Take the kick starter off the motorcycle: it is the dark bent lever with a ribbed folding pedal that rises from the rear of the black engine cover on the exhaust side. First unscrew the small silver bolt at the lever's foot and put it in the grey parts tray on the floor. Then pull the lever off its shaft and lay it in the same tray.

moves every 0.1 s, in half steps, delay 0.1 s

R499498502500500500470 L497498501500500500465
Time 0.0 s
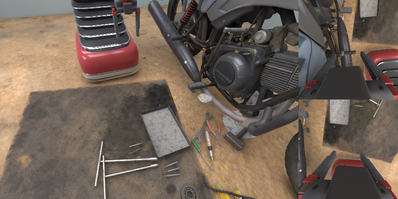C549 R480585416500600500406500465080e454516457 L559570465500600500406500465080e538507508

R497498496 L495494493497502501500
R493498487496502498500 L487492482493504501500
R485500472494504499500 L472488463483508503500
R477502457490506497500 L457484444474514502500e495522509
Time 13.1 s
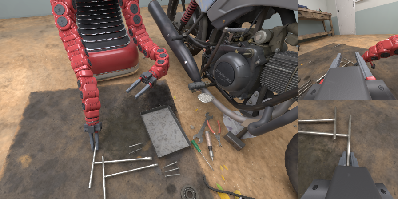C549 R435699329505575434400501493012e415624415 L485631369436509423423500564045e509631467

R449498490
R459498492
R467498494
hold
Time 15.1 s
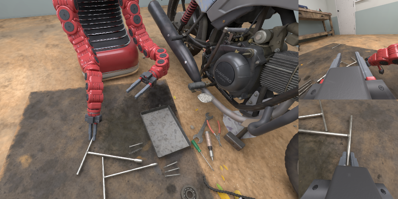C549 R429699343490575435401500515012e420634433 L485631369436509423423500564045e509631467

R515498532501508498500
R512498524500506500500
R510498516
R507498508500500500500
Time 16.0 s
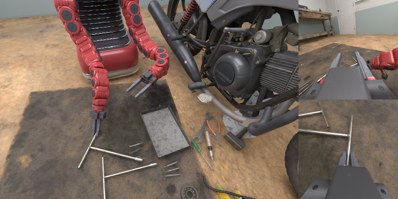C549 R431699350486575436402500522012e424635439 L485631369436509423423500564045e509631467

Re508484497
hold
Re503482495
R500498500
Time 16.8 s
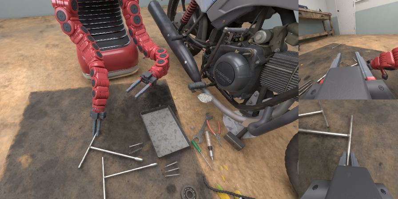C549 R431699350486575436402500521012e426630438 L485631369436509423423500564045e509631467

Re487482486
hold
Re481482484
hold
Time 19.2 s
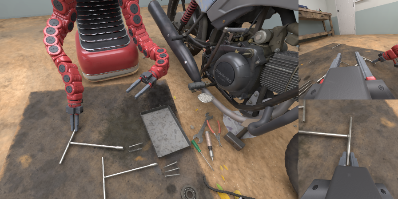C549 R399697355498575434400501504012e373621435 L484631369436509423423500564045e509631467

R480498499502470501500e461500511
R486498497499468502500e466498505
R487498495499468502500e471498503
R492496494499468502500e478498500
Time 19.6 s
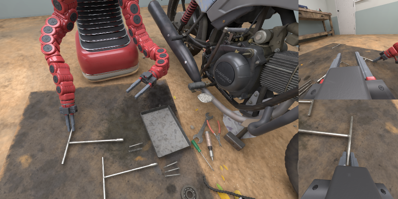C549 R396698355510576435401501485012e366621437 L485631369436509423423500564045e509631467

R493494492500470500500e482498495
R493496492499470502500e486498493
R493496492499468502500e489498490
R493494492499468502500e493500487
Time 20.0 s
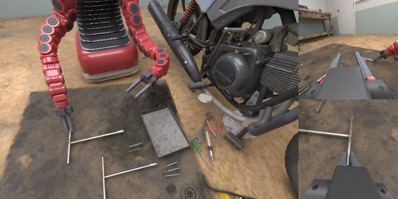C549 R394698354522576439406501467012e363621436 L485631369436509423423500564045e509631467

R496494491497468501500e498504486
R495494493497470501500
R498496495497468501500
R499496497497470501500
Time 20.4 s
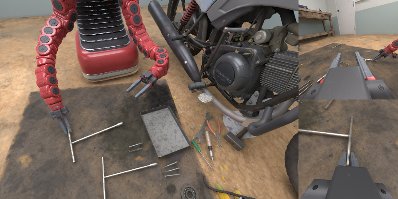C549 R392697352533576444414500449012e364622433 L484631369436509423423500564045e509631467

R502500501500474500500e534508482
R502504505500478500500e534506477
R503506508503480499500e558494462
R496494498499482502500e509506478 Le500500500
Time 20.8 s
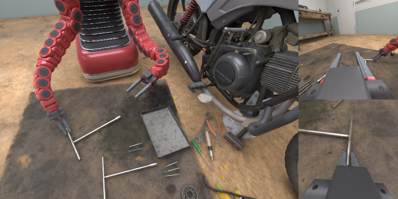C549 R393698352541576449422501438012e370623431 L484631369436509423423500564045e509631467

R501486494497486501500e485502486 Le500500500
R498488495497488501500e464506495 Le500500500
Re472506493 L499496502e495498497
R498494499e480498492 Le485494494
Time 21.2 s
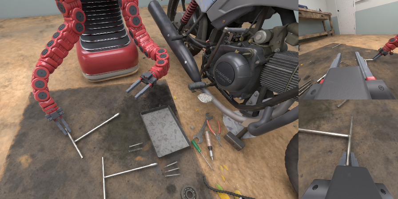C549 R393697352544576452427499432012e371624429 L484632369436509424423500564045e511632468

R502496501500500500500e503500499 L499498502
hold
hold
L500494500
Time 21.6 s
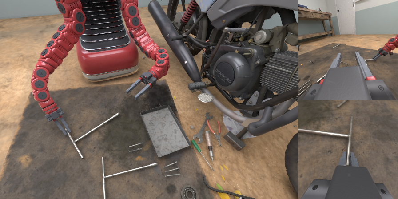C549 R392697351544576452427499432012e371624429 L484632369436509423423500564045e512632468

R499494502
R500494500
hold
hold
R499496502
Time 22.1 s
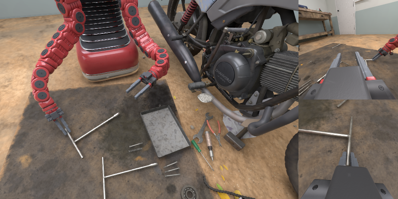C549 R392697351544576451426499432012e371624429 L484632369436509423423500564045e512632468

hold
hold
hold
R499496502
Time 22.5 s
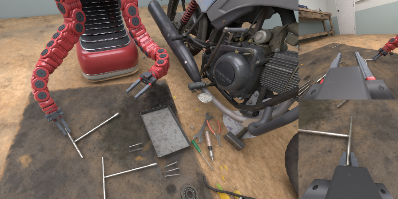C549 R392697351544576451426499432012e371624429 L484632369436509423423500564045e512632468

R499496502500500500500
L500500500
R499496502
hold
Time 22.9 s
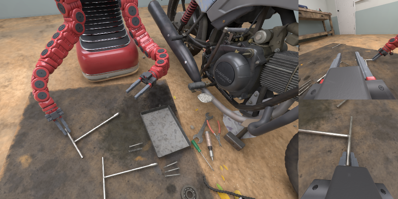C549 R392697351544576451426499432012e371624429 L484632369436509423423500564045e511632468

R500494500
R500494500
hold
R500496500500500500518
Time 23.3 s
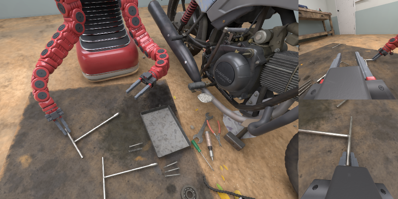C549 R392697351544576451426499432012e371624429 L484632369436509423423500564045e511632468

hold
R500496500
hold
R502498501
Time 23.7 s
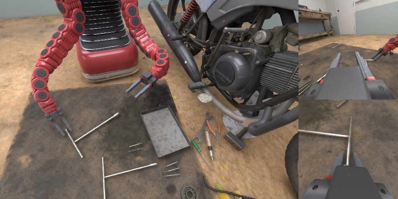C549 R392697351544576451426499433030e371624429 L484632369436509423423500564045e511632468

R502496501 L500494500
R500496500 L500498500
hold
hold
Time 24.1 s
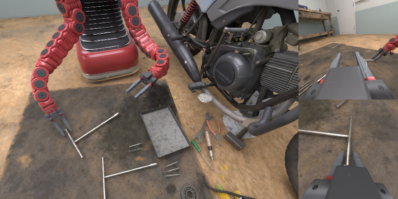C549 R392697351544576451426499432030e371624429 L484632369436509423423500564045e511631468

R500498500
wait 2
R496498503
R482500513503502499500
R459504528506502496500
R502496501500500500500
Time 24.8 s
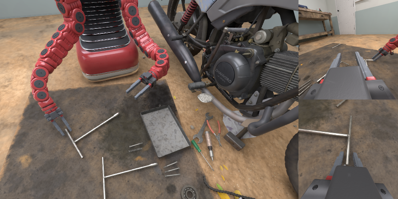C549 R391697352544576451426499433030e371624429 L484632369436509423423500564045e511632468

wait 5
R501498507501498498500
R502498523505494494500
R500496500500500500500
hold
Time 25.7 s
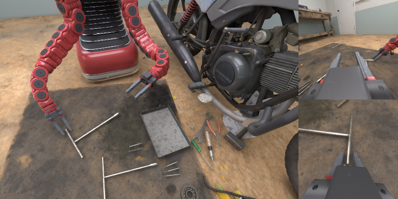C549 R391697354546576453427502431030e370623429 L484632369436509423423500564045e511632468

hold
hold
R501496489496502503500
hold
R500496500500500500500
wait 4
R499496502
R496486500496500498500
R493484501
R500496500500500500500
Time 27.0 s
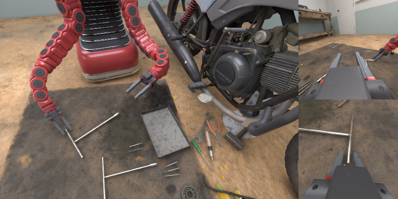C549 R391697353545576453427501432030e370623429 L484632369436509423423500564045e511632468

hold
hold
hold
hold
R502496501501500498500
R500496500500500500500
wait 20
R502498501499498502500
R504498505497492505500
R511500510494476517500
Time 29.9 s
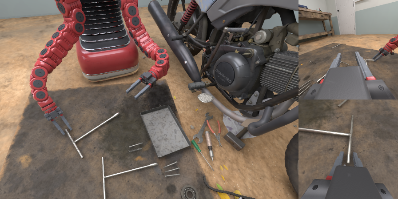C549 R392697353545576453428500431030e370623429 L484632369436509423423500564045e511632468

R500496500500500500500
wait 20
R502492501 L500492500
R502480501e503484499 L500480500e500484500
R500496500 L500498500
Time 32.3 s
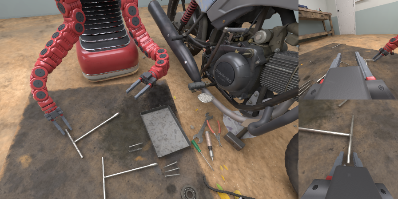C549 R392697353545576453428500431030e370623429 L484632369436509423423500564045e511631468

hold
hold
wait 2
R486478488496502503500
R475462478493502505500
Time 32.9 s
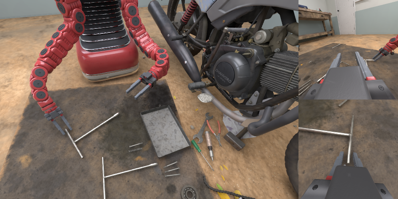C549 R392697353545576453428500431030e370623429 L484632369436509423423500564045e511631468

R502498501500500500500
R500496500
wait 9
R498494499
R499492497
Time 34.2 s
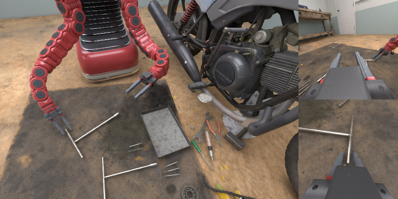C549 R391697353545576453428500431030e371623429 L484632369436509423423500564045e511631468

R497492496
R500496500
hold
R500500504
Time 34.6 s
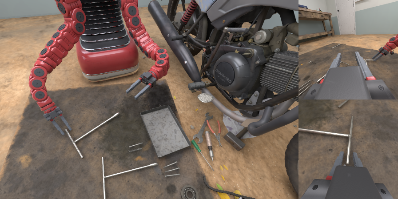C549 R391696352545576453428500431030e371623428 L484632369436509423423500564045e511632468

hold
R501498503
hold
R500496500
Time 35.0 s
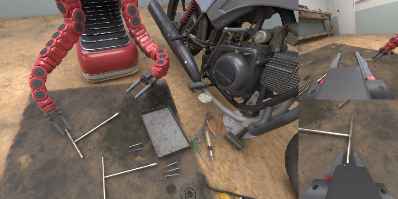C549 R391696353545576453428500431030e371623429 L484632369436509423423500564045e511631468

hold
hold
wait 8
R501494498
R509482487497502496500
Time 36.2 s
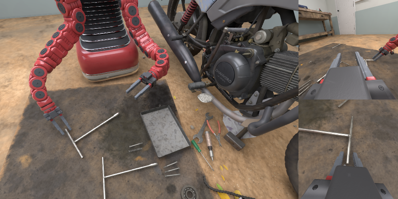C549 R391696353545576453428500431030e371623428 L484632369436509423423500564045e511631468

R521470472495506493500
R529464465494508490500
R533464465495508488500
R537464467494508486500
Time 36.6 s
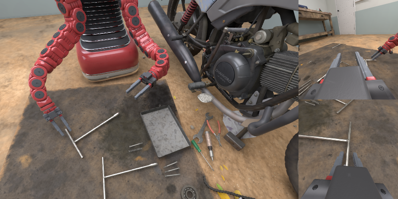C549 R395692348547573450425502433030e375621426 L484632369436509423423500564045e511631468

R541464467494508486500
R540466471496508487500
R538468474496506487500
R524478483
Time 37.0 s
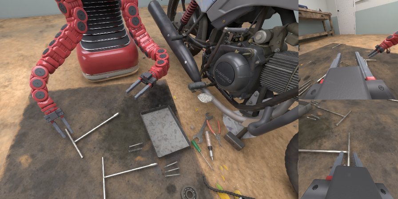C549 R401686343550567446423506437030e378620424 L484632369436509423423500564045e511631468

R511488492
hold
R499498502500502500500
hold
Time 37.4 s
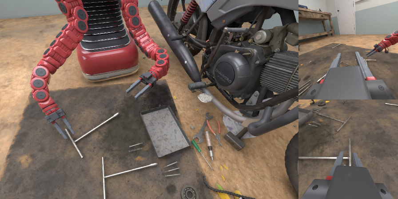C549 R404684340552565444422508438030e380619423 L484632369436509423423500564045e511631468

hold
hold
R500496500 L500496500
R500488500e498494499 L500488500e500492500
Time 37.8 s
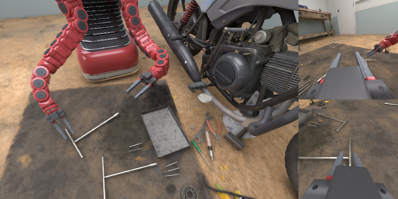C549 R404684340551565444422508438030e380619423 L484632369436509423423500564045e511631468

R499474502e497478501 L500474500e500478500
R499456502e499462502 L499456502e500460500
R501442503e502450501 L499442502e501450498
R502438501e502446501 L500440500e503448499
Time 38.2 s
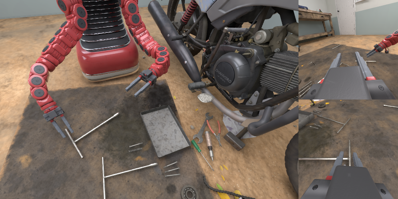C549 R404679340551565444422508438030e380615423 L484627369436509423423500564045e511628468

R502442501e502450501 L500444500e501450498
R500450500e501454498 L500450500e501454498
R500454500e500456500 L499454502e498456499
R500450500e500454500 L502452501e498454499
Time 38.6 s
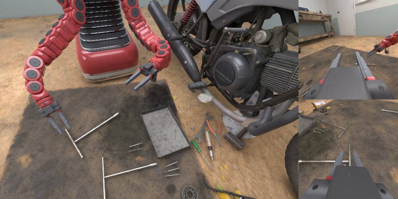C549 R404669340551565444422509438030e380606423 L484617369436509423423500564045e512619468

R501450503e500454500 L502452501e498452499
R501452503e500454500 L500452500e498452499
R499462502e496462498 L499464502e498456499
Re497476496 L499478502e498472499
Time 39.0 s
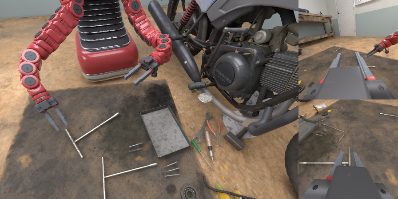C549 R404660340551565444422508438030e380597423 L484608369436509423423500564045e512610468

hold
hold
hold
hold
R502496501
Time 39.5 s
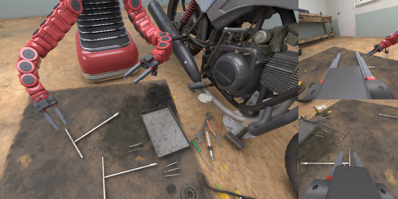C549 R404659340551565444422508438030e380594423 L484607369436509423423500564045e511606468

hold
R503498504500498500500
R509504514504498497500
R519514528507494495500
R531522545514492491500
R536530561517490489500
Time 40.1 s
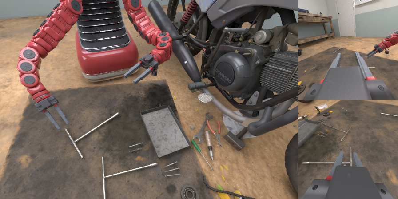C549 R406660342553565446423511437030e380595424 L484607369436509423423500564045e511606468

R544534576523488485500e499518515
R547536592526484484500e493522519
R546534602531482482500e488522519
R542526611534480482500e486518518
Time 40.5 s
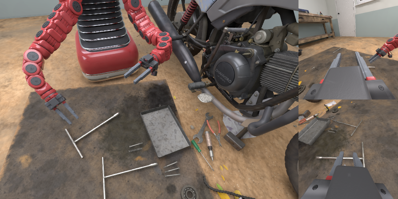C549 R413667355562567459429526434030e380598426 L484607369436509423423500564045e511606468

R533518616536480482500e483518516
R524504616536478482500e476512512
R512492607535478484500e471506508
R504484597536480487500e470502505 L500498500
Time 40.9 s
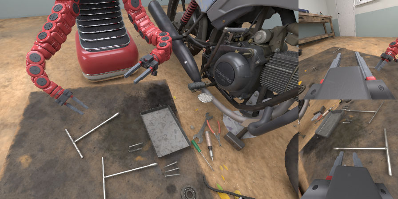C549 R419672375573566481441547434030e378601429 L484607369436509423423500564045e511606468

R491488579537484499500e475498496 Le501500498
R481496551535492511500e485492486
R474504520531500523500e498488477
R475506496526504529500e507484472
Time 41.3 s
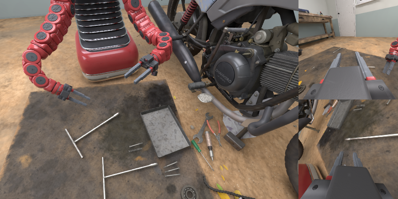C549 R417671389574567504446562443030e375600428 L484607369436509423423500564045e511607468

R475500474518508531500e514482464
R477490452510510532500e518476464
R486482439506514532500e528474463
R497474427500516531500e534472459
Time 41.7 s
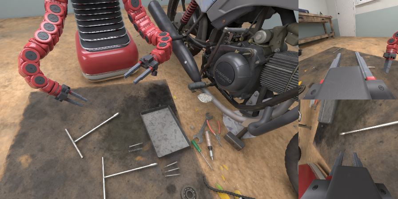C549 R413671385562578509434558452030e377597424 L484607369436509423423500564045e511606468

R505464420494516529500e541470463
R517456419490514524500e543470464
R526448419488514519500e544470471
R535444423486514515500e545470474
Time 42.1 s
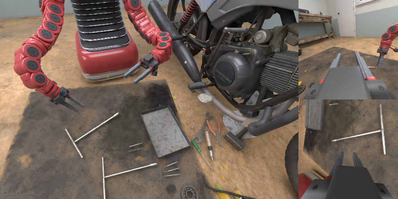C549 R414664369546589501419543459030e385590415 L484607369436509423423500564045e511606468

R538442430486512511500e543474477
R541444438486510509500e540474482
R540450448487508507500e535476484
R534458459489508503500e528482490
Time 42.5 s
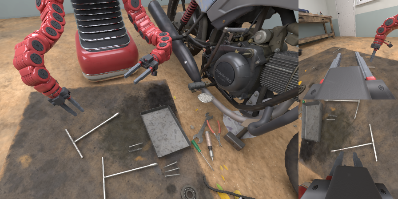C549 R421655358540591492414534461030e391586412 L484607369436509423423500564045e511606468

R526466471492506503500e523488489
R518476482
R509486491497502501500
hold
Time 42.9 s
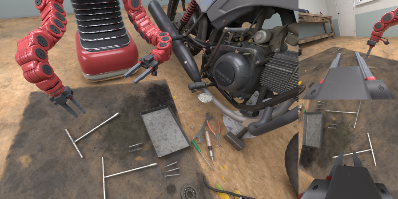C549 R426649351538592486412530463030e396582410 L484607369436509423423500564045e511606468

R500496500498500499500
hold
hold
hold
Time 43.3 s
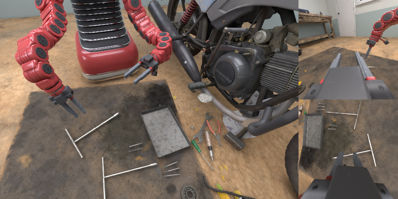C549 R426648351538591485412531463030e396583410 L484607369436509423423500564045e511606468

R501500503
R502508505503504504500
R505522512507510508500
R506536519512518513500
R509550527515524519500
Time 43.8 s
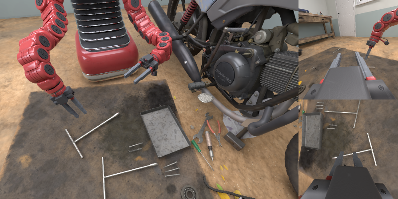C549 R427650352536592486411529466030e397583411 L484607369436509423423500564045e511606468

R508560533517532524500
R506568537516538531500
R501572538511544535500
R498570539507546539500
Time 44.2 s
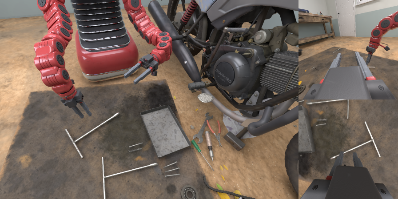C549 R428661357520598491403519486030e405587412 L484607369436509423423500564045e511606468

R492564537499550542500
R491554531489550544500
R488542523480550544500
R490530515470546541500
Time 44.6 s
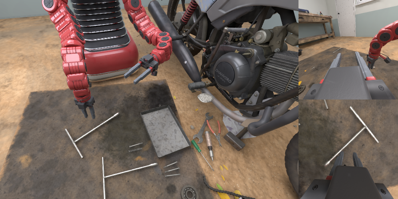C549 R427674364492599490402494517030e418593417 L484607369436509423423500564045e511606468

R495516504461544536500
R500504496455538531500
R508492488450532524500
R514484485449524517500
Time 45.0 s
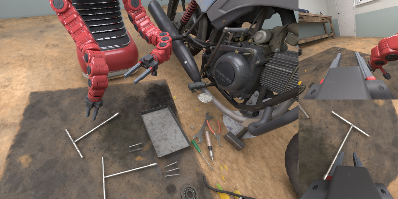C549 R426679366464590476414479546030e430599424 L484607369436509423423500564045e511606468

R522478484449518512500
R523476485453514508500
R525476486460510504500
R523480489469506500500
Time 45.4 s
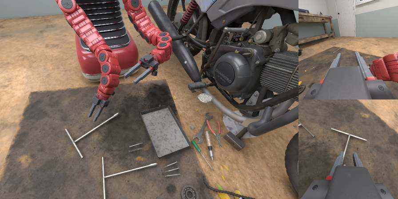C549 R430675362452574453423490564030e439605434 L484607369436509423423500564045e511606468

R518484491476504499500
R512488495485502499500
hold
hold
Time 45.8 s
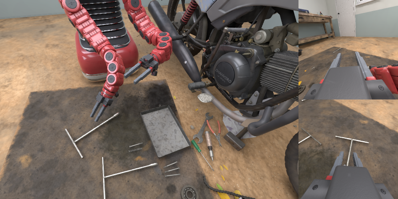C549 R433673361451567444425500566030e441606436 L484607369436509423423500564045e511606468

hold
R500500500
R500508500e500504496 L500506500e501510498
R500522500e500518496 L500520500e501524498
R500538500e500534496 L500540500e500540500
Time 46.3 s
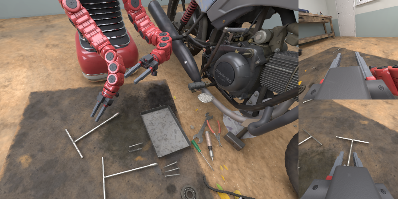C549 R433673361451567444425500566030e441606436 L484607369436509423423500564045e511607468

R498552499e500542491 L499554502e498550499
R500554500e499546493 L499556502e498552499
R500554500e501548494 L499554502e498552499
R499548502e500550500 L500546500e499550497
